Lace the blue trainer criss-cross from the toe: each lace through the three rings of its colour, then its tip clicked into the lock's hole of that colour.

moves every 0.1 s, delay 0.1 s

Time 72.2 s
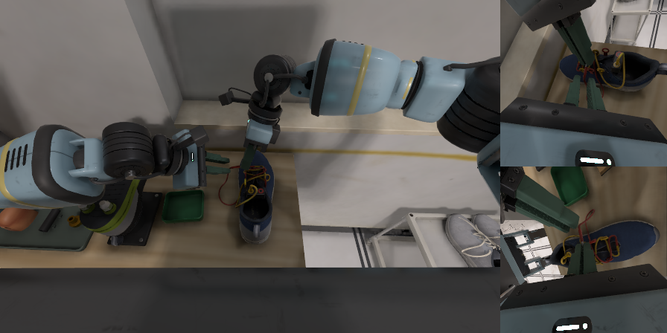C555 R499602323471592473510531595003e581543300 L488602320563569536508539408014e381571277 E500554

L507508503
L506506503
L504504502500499500500
L502502501
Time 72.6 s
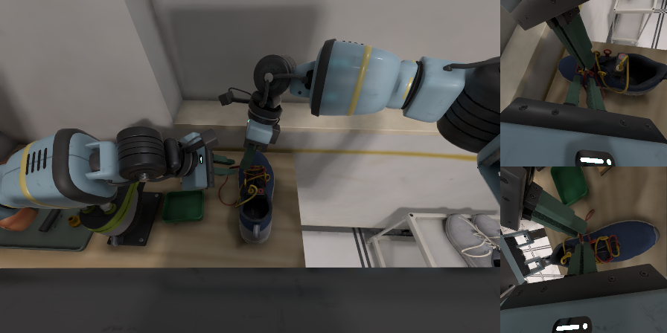C555 R499602323471592473510531595003e581543300 L491605321562570537510540409014e384573278 E500554

hold
hold
L500500500500500500486
hold
hold
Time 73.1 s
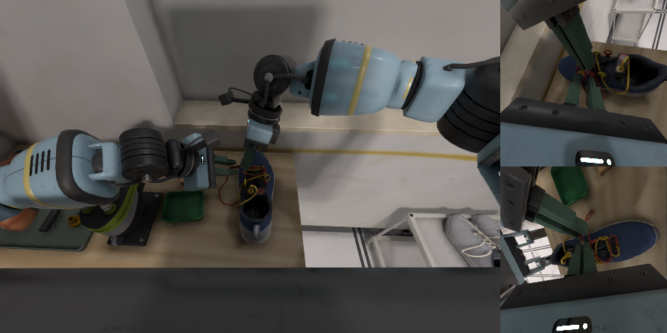C555 R499602323471592473510531595003e581543300 L491605322562570537510540409005e384573278 E500554

hold
hold
hold
hold
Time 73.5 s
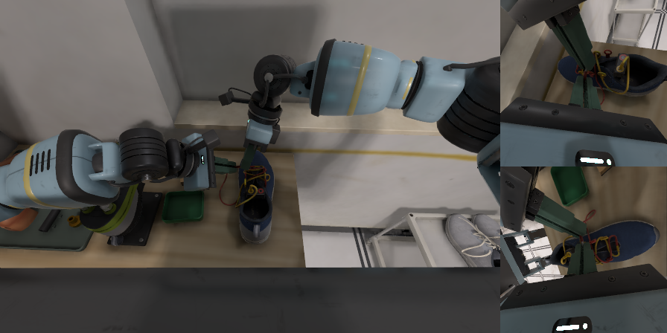C555 R499602323471592473510531595003e581543300 L491605322562570537510539409004e384573278 E500554

hold
R500500500500501500510
hold
R500500500500500500500
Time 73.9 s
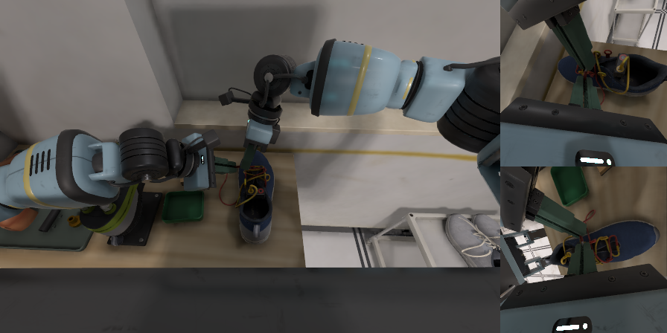C555 R499602323471592473510531594013e581543300 L491605322562570537510540409004e384573278 E500554

hold
hold
R501497501 L498500500
R502493503 L495501500
R503494504499498495500 L493503500501500500500e494496496
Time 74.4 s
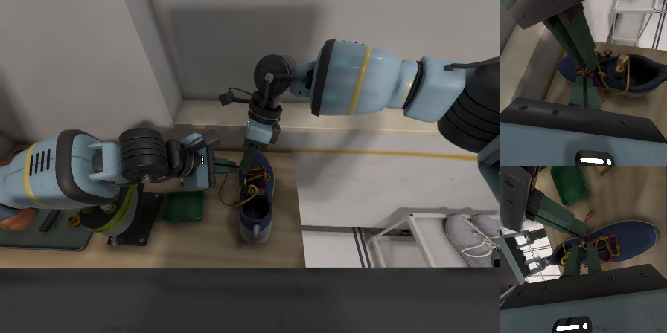C555 R499601323471592473510531594013e581542300 L490605322561570537510540409004e383573278 E500554

R503500503496496488500 L493507500501500501500
R502505502495495484500 L494510501502500501500
R502507503495494483500 L497514502502500501500
R503507502495494483500 L501515502503501501500
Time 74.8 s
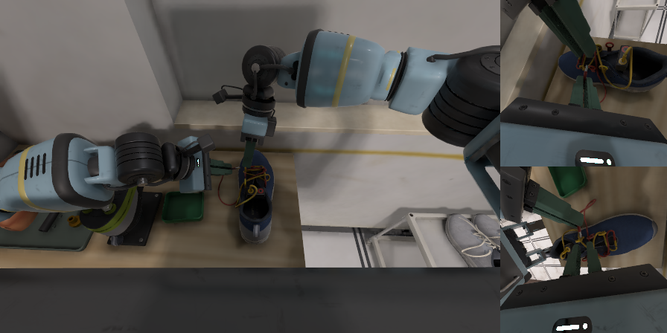C555 R501601324489593466511535593013e568540302 L488609322561569539510542410004e382573276 E500554

R503507502495494483500 L503514501503501501500
R503507502496495485500 L503512501502500501500
R502510502497496488500 L503510500
R501511501498497492500 L503508500
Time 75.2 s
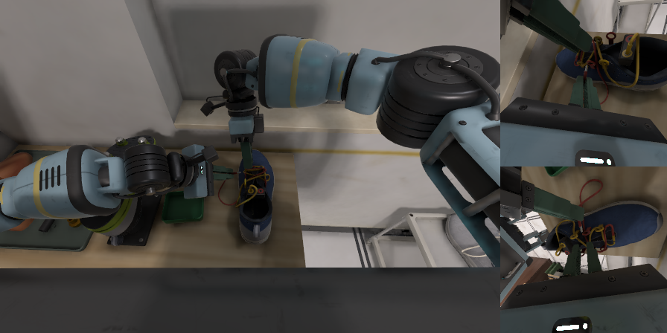C555 R502604325513590459512540591013e553542301 L489614322560569540508545411004e383577275 E500554

R500511500 L502506500
R500508500500499499500 L501503500
R501504501 L501501500
R500501500
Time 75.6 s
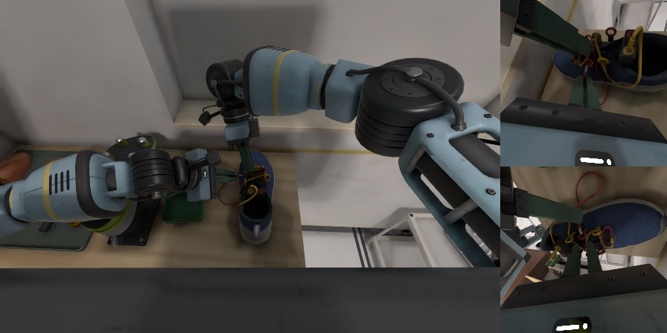C555 R502609326519589458512541591013e549545301 L490616322560569541508545411004e384578275 E500554

hold
hold
L500500500500500501500
R500501500 L501501499499499504500
R501502499 L501500499499497506500
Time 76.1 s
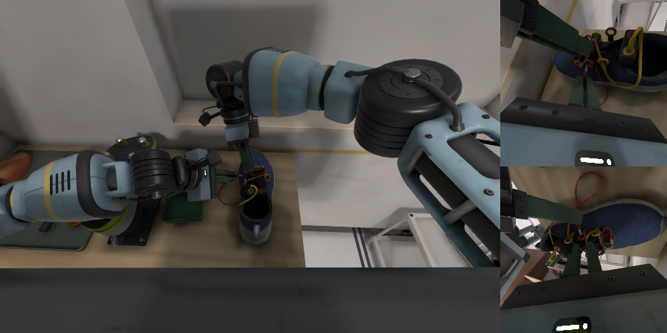C555 R502609326519589458512540591013e549545301 L490617322559570541508545411004e385578276 E500554

R501503499 L500500499499497506500
R501503498 L501499500499498505500
R501504498499501500500 L502500500
R501504498 L503500500
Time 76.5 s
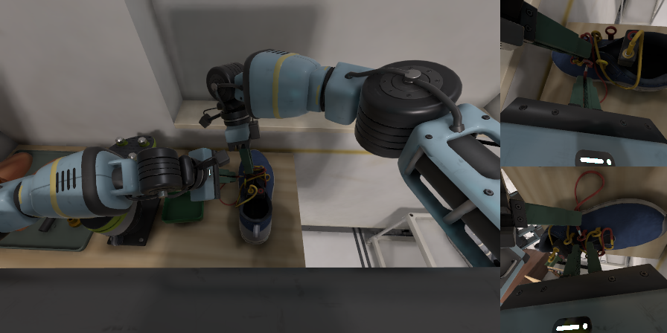C555 R502610325519589458512541591013e550545301 L490616322552575541508544411004e388578279 E500554

R501504498 L505499500
R501503498 L507498500
R502504498500500501500 L508498500
R501504498 L507498500
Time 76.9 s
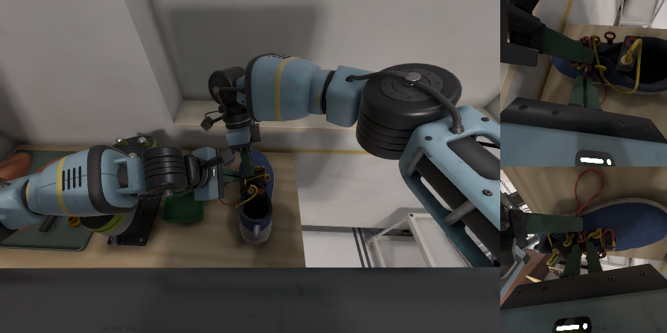C555 R503612324519588457513541590013e551546301 L493616322552575541508544411004e390578280 E500554

R501503499499500500500 L506499500
R500502499 L504499500
hold
L501500500
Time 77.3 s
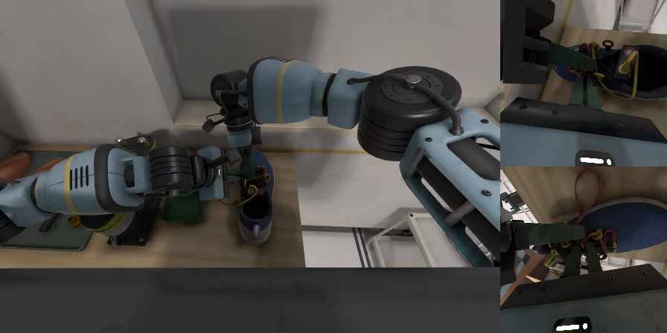C555 R503613324518588456512542590013e552547301 L495616322552575541508544411004e392579281 E500554

hold
hold
R500500500500500500496 L500500500
hold
R500500500500500500497
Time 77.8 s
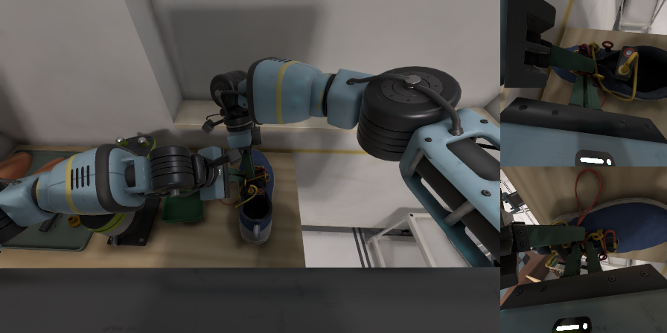C555 R503613323518588456512542590008e551547301 L495616322552575541508544411004e392579281 E500554

hold
R500500500500500500497
hold
hold
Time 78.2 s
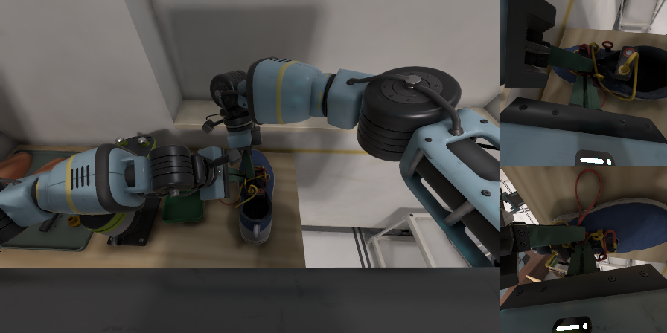C555 R503613323518588456512542590003e551547301 L495616322552575541507544411004e392579281 E500554

L500500500500500500510
hold
hold
hold
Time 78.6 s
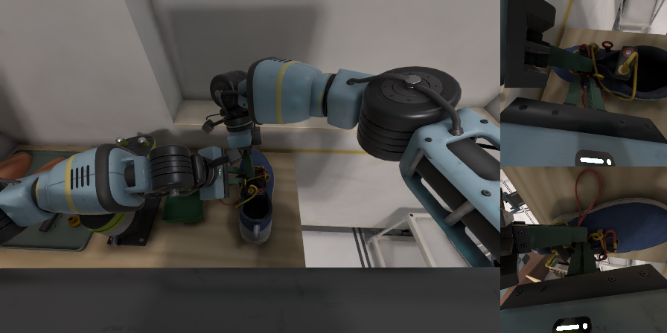C555 R503613323518588456512542590003e551547301 L495616322552575541507544411014e392579281 E500554

R502499500 L499498499
R505499500 L497495497
R509498500 L496490496501500501500
R513497500501500500500e513492502 L498483496502500502500e498490505
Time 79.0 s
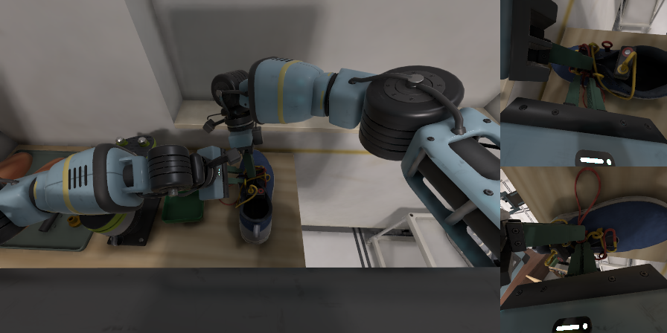C555 R505613323518588456512542590003e554546302 L494614321552575541507544411014e391578281 E500554

R515493501 L503479496504500503500e504488509
R515490501500500499500 L509479497505501503500
R514488500500500500500 L515483498504501503500
R514489500500500503500 L520492500
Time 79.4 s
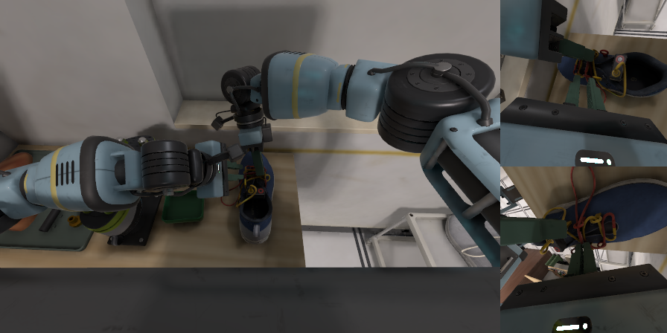C555 R511609324519588457513541590003e560542302 L496606320549574546505550414014e395574286 E500554

R512492500501500506500 L520498500
R507496500501500508500 L515500500
R503499500500500507500 L509500500
R501500500500500504500
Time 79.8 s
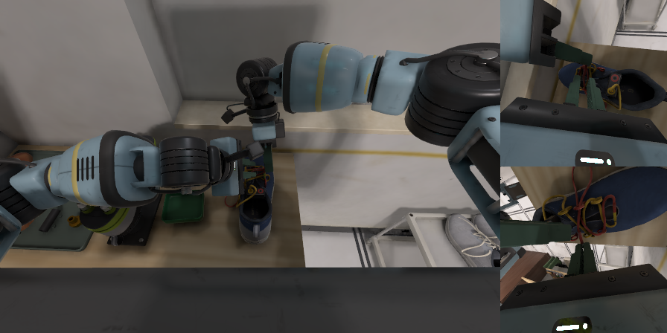C555 R515606323511590459509541591003e569541302 L504604320549574546504551414014e401575289 E500554

hold
hold
hold
hold
L502503501501501500500
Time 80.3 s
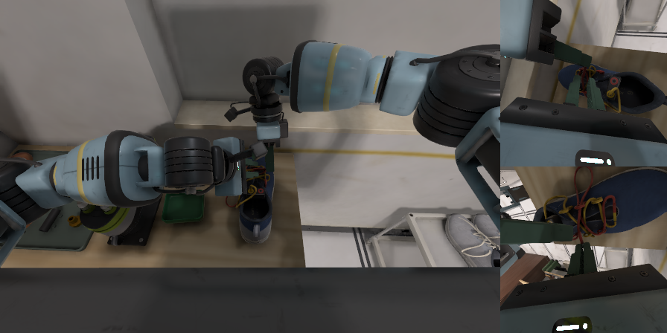C555 R515606323509591459508541591003e570541302 L504604320549574546504551414014e401575289 E500554

L503505503501502500500
L504507505500503500500
L505508506500504500500
L505508505500503500500
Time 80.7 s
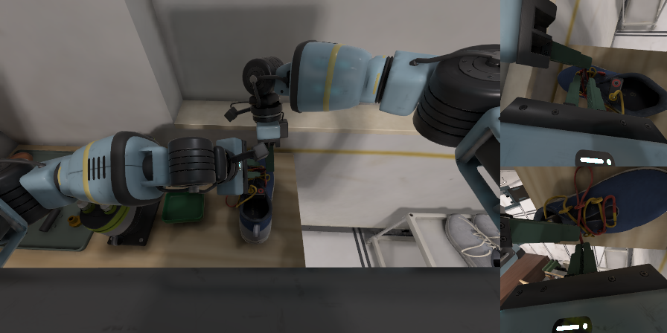C555 R515606323509591459508541591003e570541302 L506607322551574545500551414014e402576289 E500554

L504506504501502500500
hold
hold
hold
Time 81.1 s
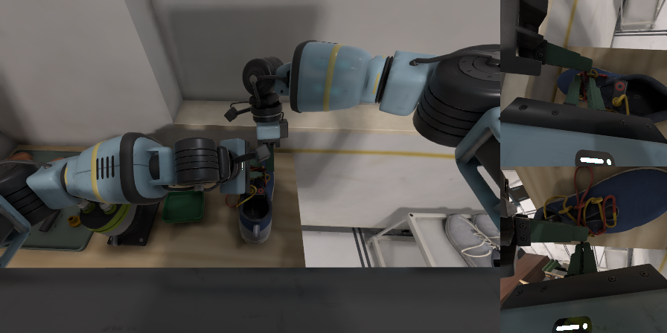C555 R515606323509591459508541591003e570541302 L507609323551574544499552415014e403577289 E500554

L500500500500500500486
hold
hold
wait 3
R500500500500500500511
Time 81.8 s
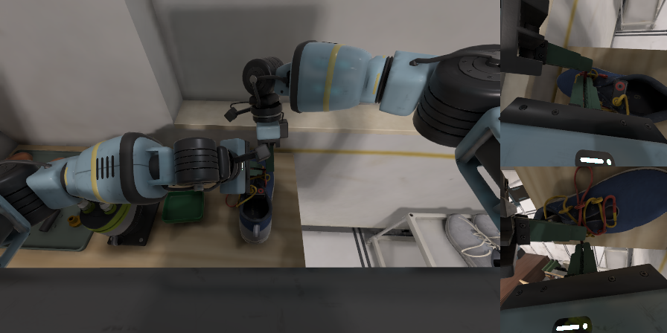C555 R515607323509591459508541591003e570541302 L507609323551573544499552415004e403577289 E500554

hold
hold
hold
R501500500501500502500
